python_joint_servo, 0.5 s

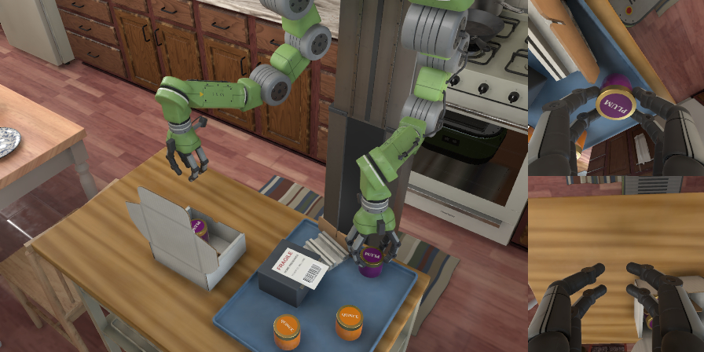R joints 16 -27 70 70 118 150 12, 426 -298 124, 0 0 -100, 0 100 0, 30, tips 18 -23 146, 18 23 146, -18 23 147, -18 -23 147. L joints 4 -50 61 93 132 120 92, 356 246 61, 12 13 -98, -74 67 0, 45, tips 19 30 146, 18 -31 146, -18 -30 146, -18 30 146. Torso joints 827. Base. Camera 1089 517 1004, -58 -47 -67, -60 80 -4
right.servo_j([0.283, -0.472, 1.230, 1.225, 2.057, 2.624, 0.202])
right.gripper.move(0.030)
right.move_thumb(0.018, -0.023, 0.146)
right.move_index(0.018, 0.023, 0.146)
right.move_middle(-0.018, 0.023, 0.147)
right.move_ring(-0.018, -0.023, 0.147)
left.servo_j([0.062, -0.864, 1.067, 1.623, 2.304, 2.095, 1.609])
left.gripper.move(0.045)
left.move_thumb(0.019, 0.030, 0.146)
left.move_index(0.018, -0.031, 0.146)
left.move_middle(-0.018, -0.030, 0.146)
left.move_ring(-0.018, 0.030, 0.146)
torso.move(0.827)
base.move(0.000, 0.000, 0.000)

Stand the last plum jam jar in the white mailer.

right.move_middle(-0.018, 0.023, 0.146)
right.move_ring(-0.018, -0.023, 0.146)
left.servo_j([0.027, -0.915, 1.218, 1.634, 2.187, 2.278, 1.500])
left.gripper.move(0.029)
left.move_thumb(0.019, 0.015, 0.142)
left.move_index(0.018, -0.007, 0.139)
left.move_middle(-0.018, -0.006, 0.139)
left.move_ring(-0.018, 0.007, 0.139)
